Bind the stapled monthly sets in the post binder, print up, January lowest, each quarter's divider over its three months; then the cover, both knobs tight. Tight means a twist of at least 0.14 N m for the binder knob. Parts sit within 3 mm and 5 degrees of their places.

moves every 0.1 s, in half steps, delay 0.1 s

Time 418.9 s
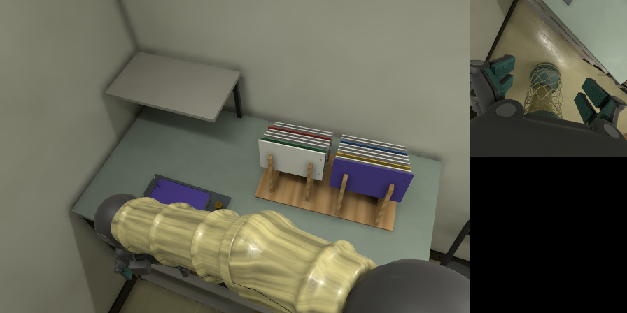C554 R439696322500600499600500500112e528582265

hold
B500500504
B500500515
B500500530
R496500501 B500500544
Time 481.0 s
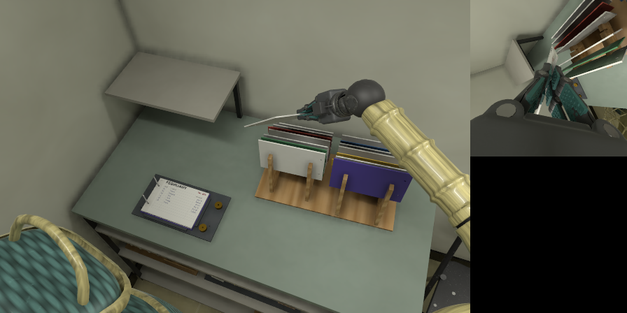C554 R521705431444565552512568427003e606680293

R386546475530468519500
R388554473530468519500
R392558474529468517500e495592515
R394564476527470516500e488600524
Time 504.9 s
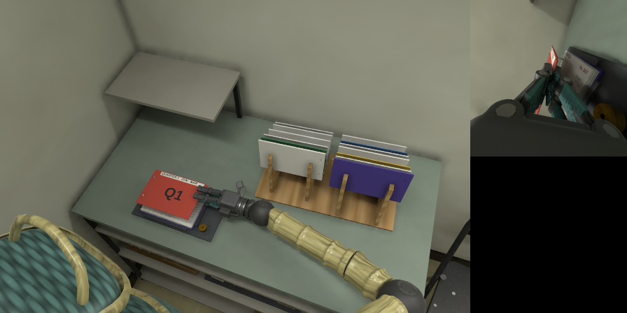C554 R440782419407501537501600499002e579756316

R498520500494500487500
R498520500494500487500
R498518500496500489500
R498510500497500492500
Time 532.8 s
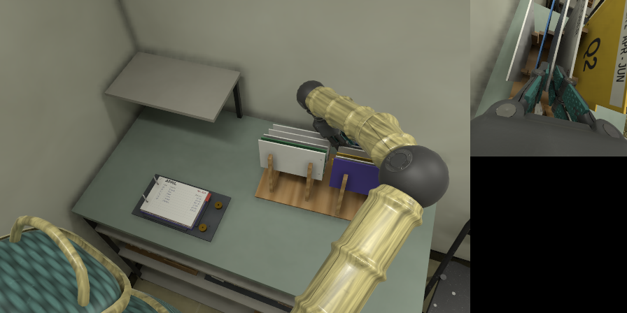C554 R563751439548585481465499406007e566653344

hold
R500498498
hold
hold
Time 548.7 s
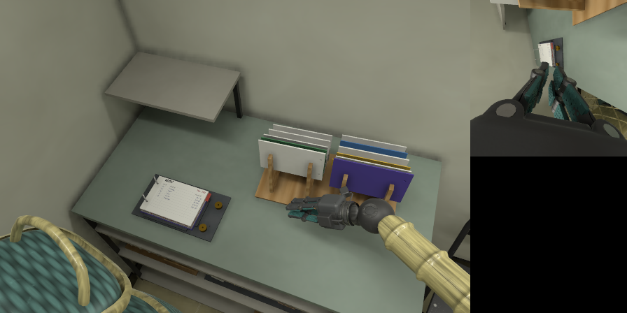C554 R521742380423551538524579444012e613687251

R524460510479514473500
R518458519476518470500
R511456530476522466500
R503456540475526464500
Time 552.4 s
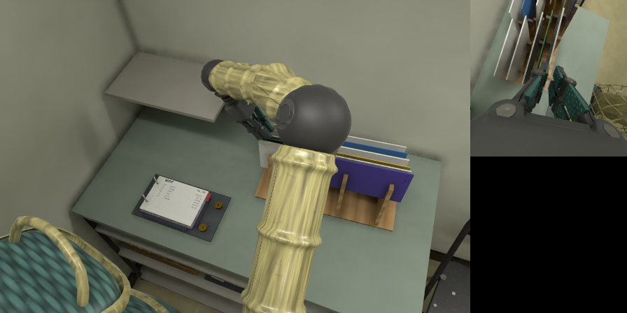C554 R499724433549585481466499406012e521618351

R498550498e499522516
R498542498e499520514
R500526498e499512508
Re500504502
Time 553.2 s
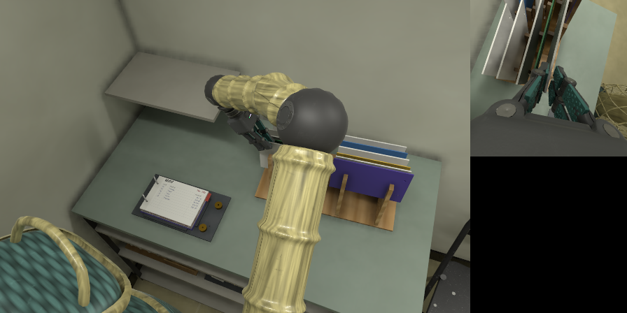C554 R499734433549585481466499406012e521622354

R500500502
hold
R498500500
hold
hold
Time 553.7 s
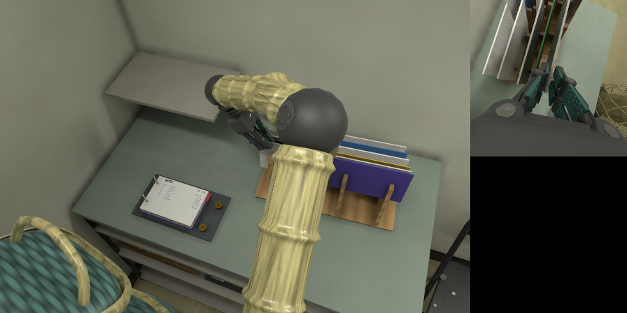C554 R499734433549585481466499406012e521622354

hold
R500500500500500498488
hold
R498498500500500500500
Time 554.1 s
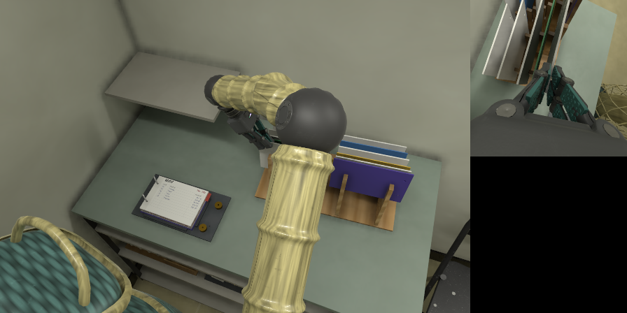C554 R499734433549585481466499406003e520622355

hold
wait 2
R500500500
hold
hold
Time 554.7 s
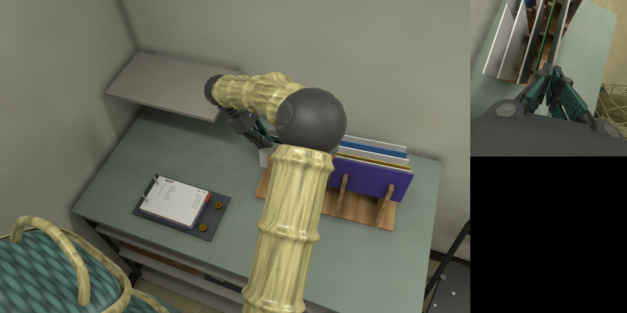C554 R499734433549585481466499406003e520622355

R506474497503500506500
R511444496504500511500e539472467
R519416493505500517500e556464449
R521402492508500521500e565462440
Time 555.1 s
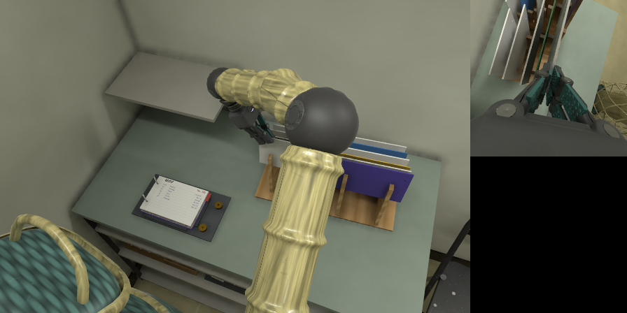C554 R501724433542589484466499406003e527617348

R514398498511502530500e578470433
R507404503513502540500e588486434
R511420504514500544500e598504434
R520438500517500548500e606518434
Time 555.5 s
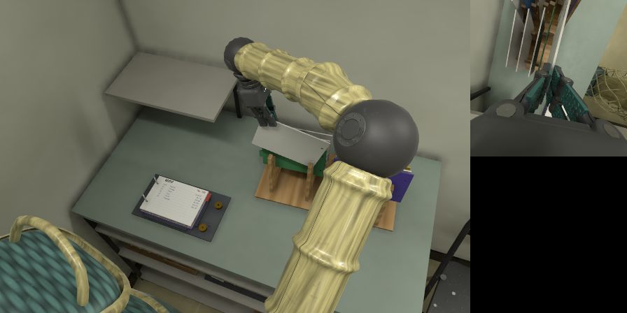C554 R504701433511599495466499406003e546613333

R533454494517500548500e616534431
R543466490517500548500e618548430
R547476488517500550500e616562431
R549484487517502550500e610574432
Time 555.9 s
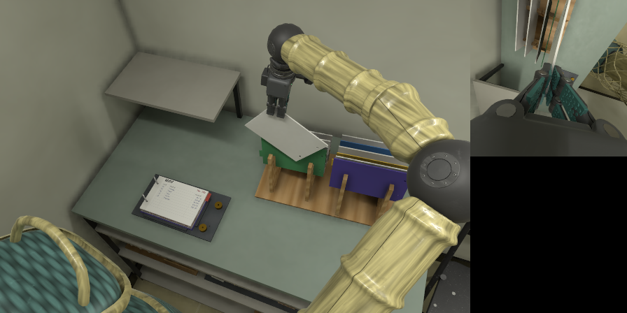C554 R512694431479597507466500406003e571623317

R551500487515502548500e604588435
R552514487515500548500
R554524486517500548500
R552528485516500546500
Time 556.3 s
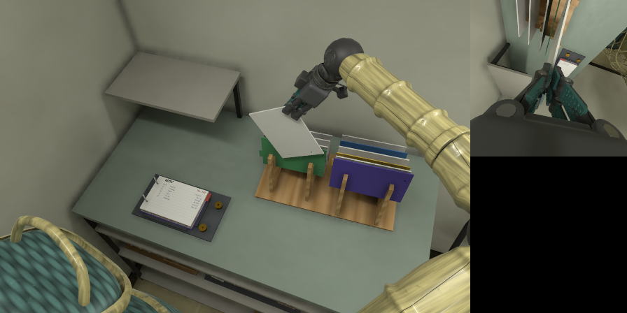C554 R523696428446582519466499406003e592642302

R548536483514500542500
R542542484513500536500e553600454
R534542486512500532500
R530538489509500529500
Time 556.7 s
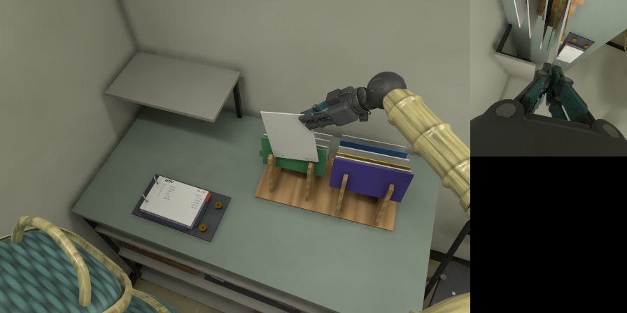C554 R533703425425561527466499406003e604663292

R521534490505500519500
R509530494504500509500
R500516498
R498504500
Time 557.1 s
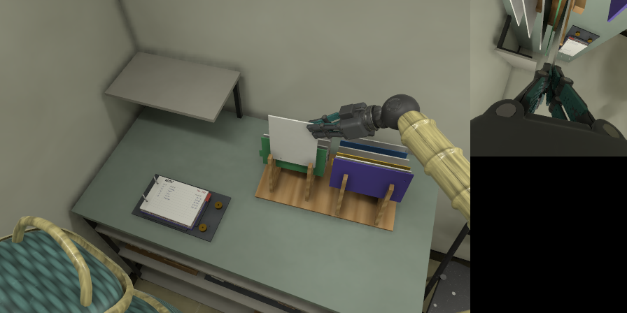C554 R536709423420553529466499406003e606671289

hold
hold
R498500500500500500510
R498498500500500500506
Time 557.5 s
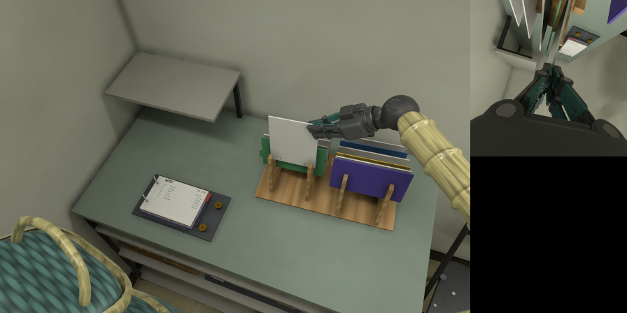C554 R536710423420553529466499406009e606671289

hold
hold
hold
R494500501496500489500
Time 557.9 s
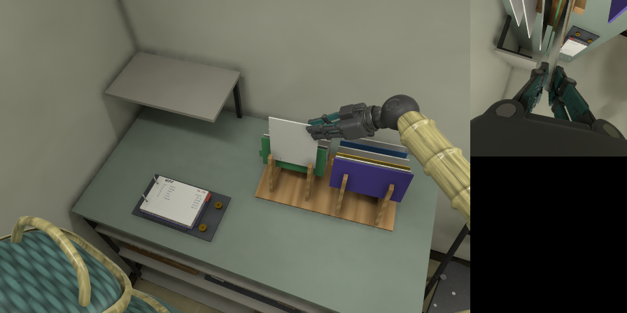C554 R536710423421554528466499406012e606671289

R490498502492500475500e486458515
R483492505487500464500e475434529
R481492507484500454500e461412541
R483492507481500449500e448398548
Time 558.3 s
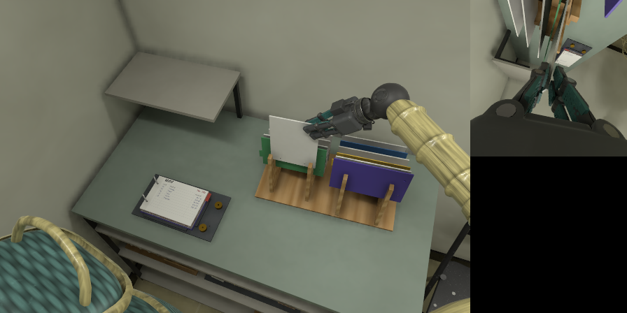C554 R533709424436573523466499406012e601657295

R483492507480500447500e438396552
R483490507482500446500e431398555
R483490507482500446500e423404558
R485490505481500449500
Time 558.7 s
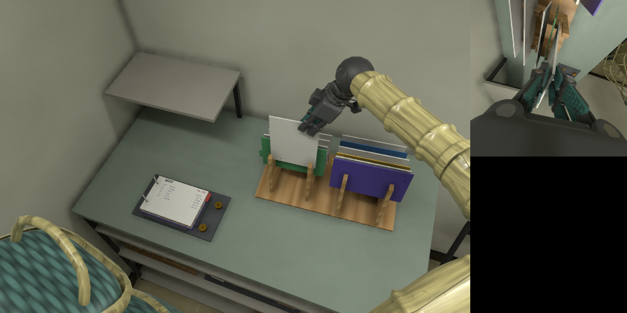C554 R530707425469595511465499406012e587636307

R485492505483500452500
R487492504487500462500
R492494503489500473500
R498498500493500485500e475486519
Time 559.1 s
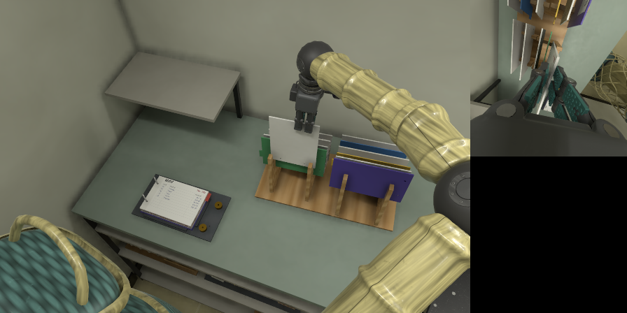C554 R528706426497600500465499406012e572623316

R500500500
hold
hold
hold
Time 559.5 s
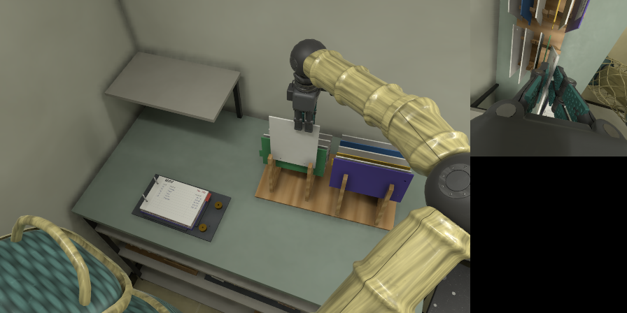C554 R528706426499600499465499406012e571623317

R498500500
hold
R498502500
hold
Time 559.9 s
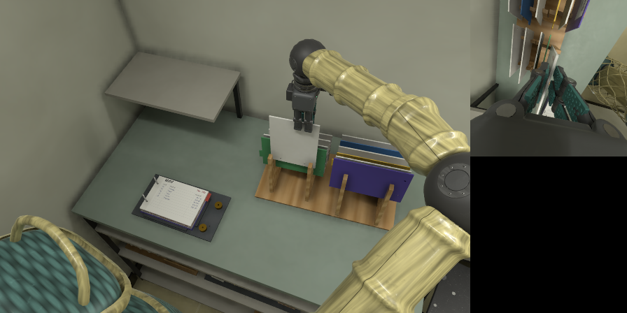C554 R528706426499600499465499406012e571623317

hold
hold
hold
hold
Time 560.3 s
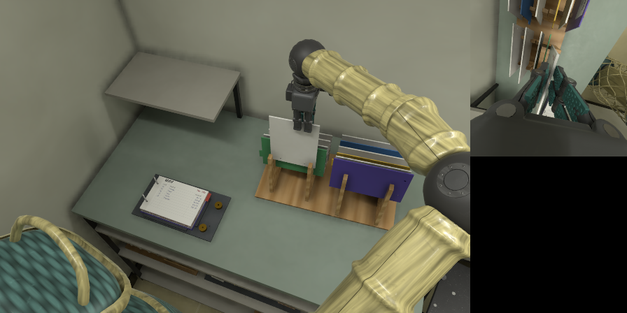C554 R528706426499600499465499406012e571623317

R498498500500498500488
hold
R500500498
hold
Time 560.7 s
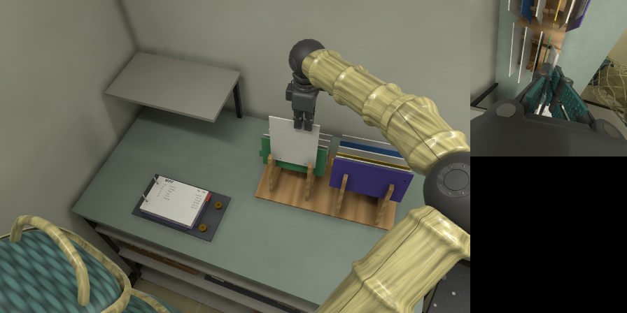C554 R527706426499600499466499406003e571623317

R500500500
hold
hold
hold
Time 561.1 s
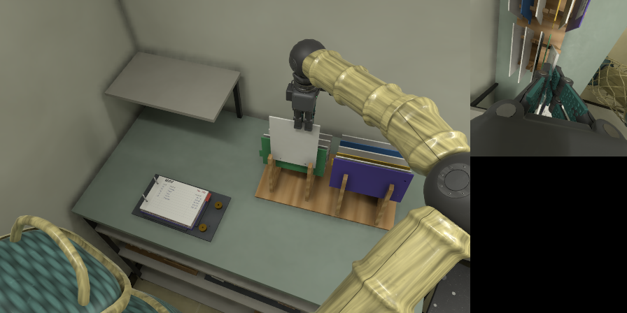C554 R527706426499600499466499406003e571623317

hold
hold
hold
R502500500
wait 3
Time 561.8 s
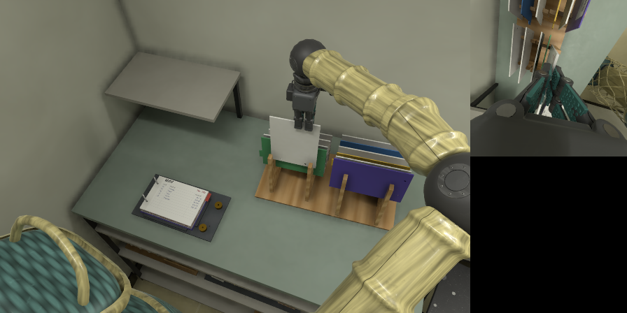C554 R528706426499600499466499406003e571623317

R498472500
R498440498
R497406494e490470477
R494390489502500500500e491470473
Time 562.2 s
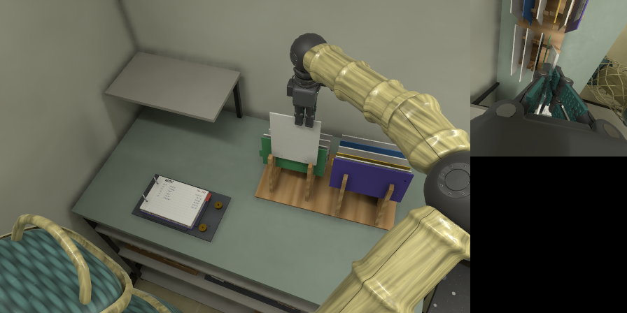C554 R528698426499600499466499406003e569618315

R492384489505498503500e492470469
R486398488506492509500e501478469
R473444483513480518500e530504460
R457498473523468524500e559532453
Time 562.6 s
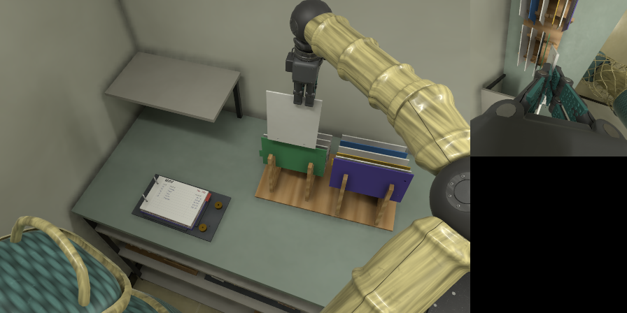C554 R525675423495600503471502404003e571615307

R452532470527464528500e575554452
R452544470528462530500e576568458
R449556475526462532500e571580467
R446564479528462530500e567588476
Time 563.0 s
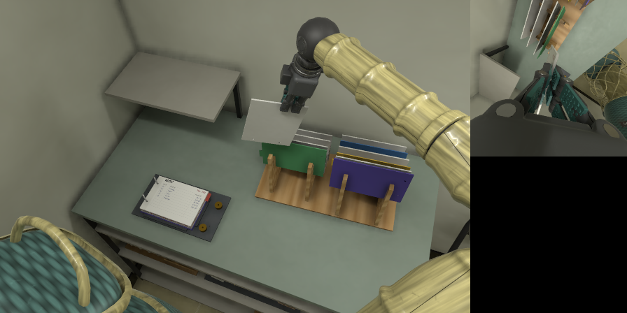C554 R513683417468593520498520402003e586628298

R446572481528464530500e562596483
R448580483530464529500e557604490
R447586487530464529500e550610497
R445588489532464529500e543616504
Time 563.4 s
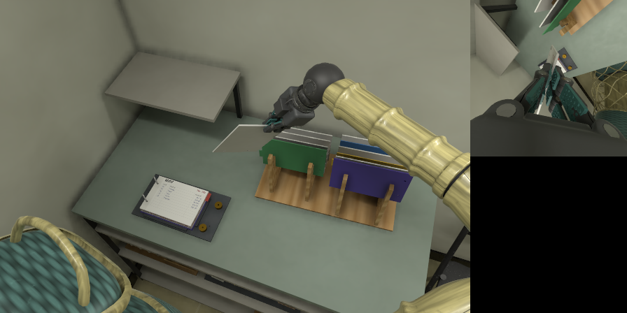C554 R503697414447581526516540410003e597649296

R442592492532466529500e534608508
R439592490534468531500e521590513
R435594489534468531500e514588520
R432594492535470528500e507592529
